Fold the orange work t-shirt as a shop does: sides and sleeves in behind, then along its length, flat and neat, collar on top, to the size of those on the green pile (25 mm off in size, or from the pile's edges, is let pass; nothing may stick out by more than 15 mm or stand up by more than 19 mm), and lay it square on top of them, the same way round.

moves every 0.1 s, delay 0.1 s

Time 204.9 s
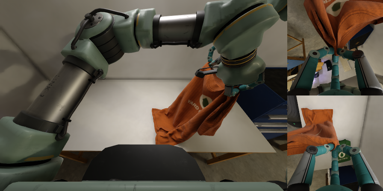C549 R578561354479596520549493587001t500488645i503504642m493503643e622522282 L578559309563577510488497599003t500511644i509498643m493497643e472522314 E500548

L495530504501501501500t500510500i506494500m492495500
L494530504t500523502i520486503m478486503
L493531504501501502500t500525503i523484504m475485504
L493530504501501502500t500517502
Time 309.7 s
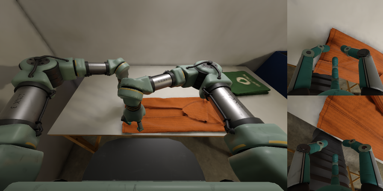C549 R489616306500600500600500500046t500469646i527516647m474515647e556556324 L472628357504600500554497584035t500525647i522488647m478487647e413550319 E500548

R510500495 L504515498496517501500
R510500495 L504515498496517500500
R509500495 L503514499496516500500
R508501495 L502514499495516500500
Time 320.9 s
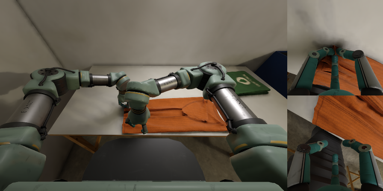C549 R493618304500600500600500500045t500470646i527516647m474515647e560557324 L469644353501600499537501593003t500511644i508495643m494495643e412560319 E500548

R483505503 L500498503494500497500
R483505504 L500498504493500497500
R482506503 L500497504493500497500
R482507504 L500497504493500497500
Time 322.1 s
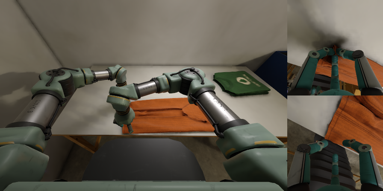C549 R476627308500600500600500500045t500470646i527516647m474515647e544563323 L469642356510597479537516591003t500511644i508495643m494495643e417562320 E500548

R488515504 L501498499
R488516503500500500500
R489517503
R490517503
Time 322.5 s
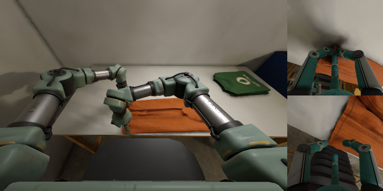C549 R472633310500600500600500500045t500470646i527516647m474515647e541567322 L469642356510597477538517591003t500511644i508495643m494495643e418562320 E500548

R493517502
R496517502
R499517500
R500515500
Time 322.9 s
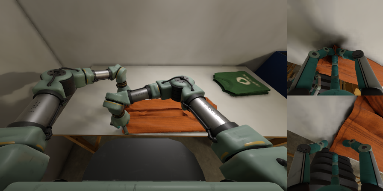C549 R469639311500600500600500500045t500470646i527516647m474515647e538571321 L469642356510597477538517591003t500511644i508495643m494495643e418562320 E500548

R501514499
R501512499
R501509499
hold
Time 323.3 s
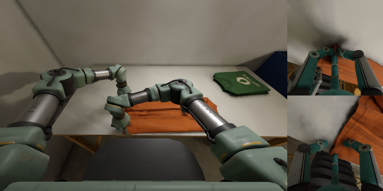C549 R469643311500600500600500500045t500470646i526516646m473516647e537574320 L469642356510597477538517591003t500511644i508495643m494495643e418562320 E500548

Ri500499501
hold
hold
Ri500499502
Rm501500500
Ri501499502 L500499499
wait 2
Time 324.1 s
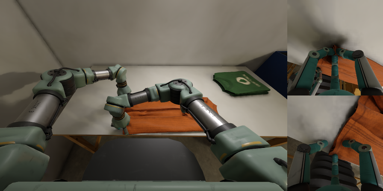C549 R469643311501600501600499500045t500470646i526515646m473515647e537574320 L469642357510597477538517591003t500511644i508495643m494495643e418562320 E500548

Rt500501499i499498500m503499499
Rt500505499i494496499m507496498
Rt500501500i499499500m502499499
Rt500504499i494496499m506497498
Rt500499500i501500501m500500501
Rt500505499i495496499m507497499
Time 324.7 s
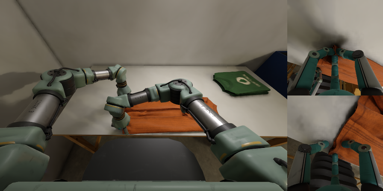C549 R469644311501600501600499500037t500473645i523514644m477513645e537574320 L469642356510597477538517591003t500511644i508495643m494495643e418562320 E500548

Rt500500501i501500502m500500501
Rt500505499i494496499m506496498
R501502498t500499500i500500501m501500500
Rt500497501i502501503m496502502
Rt500499501i502501502m499501501
Rt500504499i498498500m504498499
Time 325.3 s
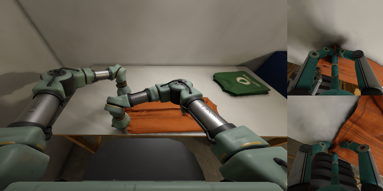C549 R469644311500600501600500500032t500475645i521512644m480511645e537574320 L469642356510597477538517591003t500511644i508495643m494495643e418562320 E500548

R502503498t500500501i502501502m499501501
Rt500503499i497498500m504498499
R502502498t500499501i504502502m498501501
Rt500503499i498499500m503499499
Rt500507498i493496498m508496497
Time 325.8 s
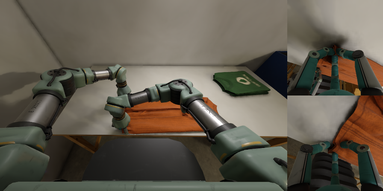C549 R469644311500600501600500500030t500477646i521512644m481510645e537574320 L469642357510597477538517591003t500511644i508495643m494495643e418562320 E500548

Rt500499500i503502502m498501501
Rt500502500i498499501m503499500
Rt500495502i503502504m494504503
Rt500499501i501501503m497502502
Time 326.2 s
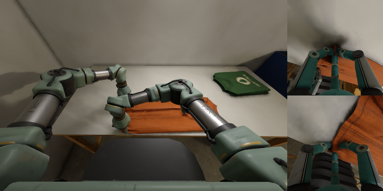C549 R469644311500600500600500500025t500479645i518510643m484509645e538574320 L469642356510597477538517591003t500511644i508495643m494495643e418562320 E500548

R502502498i502502502m499501501
Rt500506498i496498499m507496498
Rt500511496i491495496m513493494
Rt500513494i487492494m516491492
R502501498t500510496
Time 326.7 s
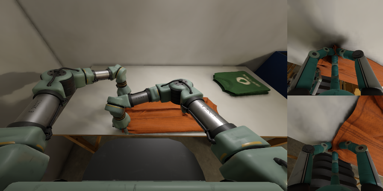C549 R469644311500600500600500500018t500483644i516509643m487507644e538574320 L469642356510597477538517591003t500511644i508495643m494495643e418562320 E500548

R502500499t500505498i494497498m507496497
Rt500504499i495498499
R502500499
Rt500506498i493497498m508495496
R503500499t500507497i492496497m510494495
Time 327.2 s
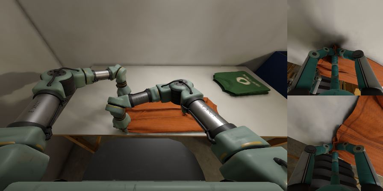C549 R470644311500600500600500500008t500487643i512505642m491505643e538575320 L469642356510597477538517591003t500511644i508495643m494495643e418562320 E500548

hold
Rt500510495i488494494m514492492
hold
R503500499t500515492i482492489m519489486
Rt500515492m520489486
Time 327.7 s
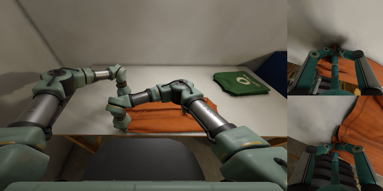C549 R470644311500600500600500500006t500488643i510504642m491505643e538575320 L469642356510597477538517591003t500511644i508495643m494495643e418562320 E500548

R503500500t500516491i481491488m521488485
R503500500t500516491
Rm521487484
R503500499i481491487m522487484
R503501499
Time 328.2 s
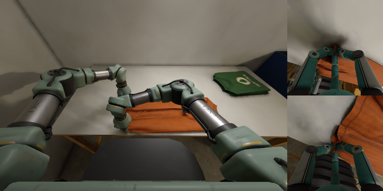C549 R470644311500600500600500500004t500489643i509504642m492505643e539575320 L469642356510597477538517591003t500511644i508495643m494495643e418562320 E500548

hold
hold
R503500499
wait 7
R503495499500500501500 L502494499501500501500
R504490499 L504489500
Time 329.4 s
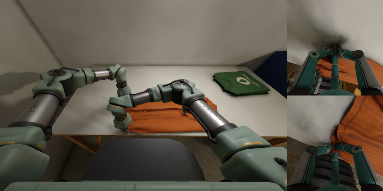C549 R471644311500600500600500500004t500489643i510503642m492505643e540575320 L469642356510597477538517591003t500511644i508495643m494495643e418562320 E500548

R505485499501500502500t500516491 L505484500502500502500
R505481499501500503500 L506482500502500502500
R506479498501500503500 L507480500502500502500
R507479498501500503500 L508479500502500502500
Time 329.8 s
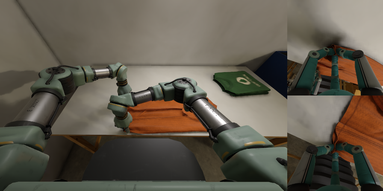C549 R472641311498600501600502500004t500490643i509504642m492505643e542573321 L470639357509597479537516591003t500511644i508495643m494495643e418560320 E500548

R508478498501500503500t500516491 L509479499502501502500
R509478499501500503500 L510479500502501502500
R510478499501500503500 L511479500502501502500
R511477499501500503500e515493502 L513478500502501502500
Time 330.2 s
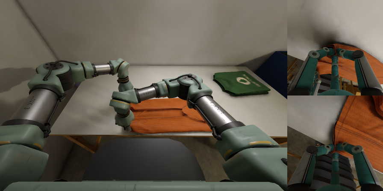C549 R474634310495600502600505500004t500490643i509504642m492506643e546569322 L473632357507598481538515591003t500511644i508495643m494495643e420555321 E500548

R513477499501500503500t500516490e518492502 L514478499502501502500
R514477499501500503500 L515478499503502502500
R516477499501500503500 L516477500
R517477500501500503500 L517477500503502502500
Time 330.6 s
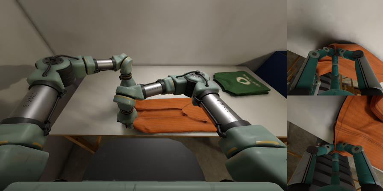C549 R478627311491600503600509500004t500490643i509504642m492506643e551566323 L477625358504599484539514591003t500511644i508496643m494496643e423550322 E500548

R518476500501500503500 L518477499
R519476500501500503500 L519477499503501502500
R520476500501500503500 L519477499503501502500
R520476499501500503500 L520476500503502502500
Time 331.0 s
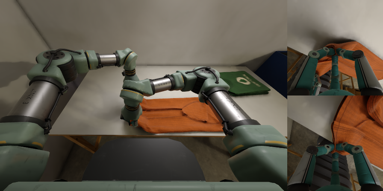C549 R483619311487599504599513500004t500490643i509504642m492506643e558561323 L482618358502599486540512591003t500511644i508496643m494496643e427545322 E500548

R520476499501500503500 L519476500502502502500
R520476499502500503500 L520476500502502502500
R520476500502500503500 L519477499502501502500
R520476500502499503500 L519476499503501502500
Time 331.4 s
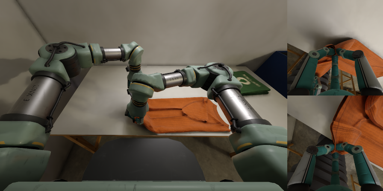C549 R489612311484599506599516501004t500490643i509504642m492506643e567557323 L488611358500599489541510590003t500511644i508496643m494496643e433540323 E500548

R520476500501499503500 L518476499503501502500m520512484
R519476499501500504500 L518476500
R519476499501500504500 L518477500502502502500
R518476499502500504500 L518477500
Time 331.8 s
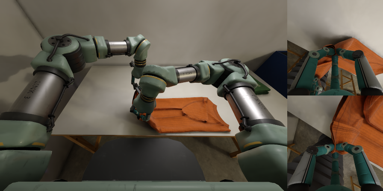C549 R496604311480598507598520501004t500490643i509504642m492506643e575553321 L494604359497600492542508590003t500511644i508496643m494496643e439535323 E500548

R518477500502499503500 L518477500502502502500
R518478499502499503500 L517478499502501502500
R517478500501500503500 L517478499502501502500
R517478500501500503500 L516479499502501502500
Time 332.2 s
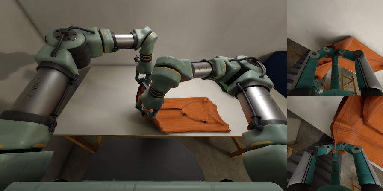C549 R501597312476597509597524502004t500490644i509504642m492505643e583549319 L500596359495600494544508590003t500511644i508496643m494496643e446530322 E500548

R516478500501500503500 L516479500
R516480499501500503500 L516480500502501501500
R516480499502499503500 L515481500502501501500
R515481499502499503500e522497489 L515481499502501502500
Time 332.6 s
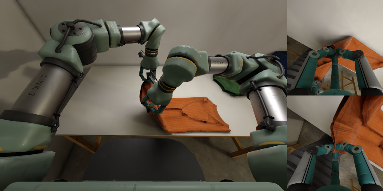C549 R507590312472595510596528503004t500490644i509504642m492505643e591546315 L506590360493600496545507589003t500511644i508496643m494496643e452526320 E500548

R515481500e520499490 L514482499502501502500
R514483500501500502500e518499490 L513483499
R513484500501500502500 L512484499502501501500
R512484499501500503500 L511485499
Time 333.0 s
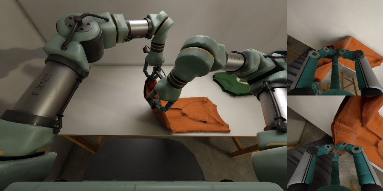C549 R512584312469594512595531504004t500490644i509504642m492505643e597545312 L511584360491600498546506589003t500511644i508496643m494496643e459523318 E500548

R511485499 L511485499501501501500
R510486499501500502500 L509486499501501501500
R507490499 L506490499
hold
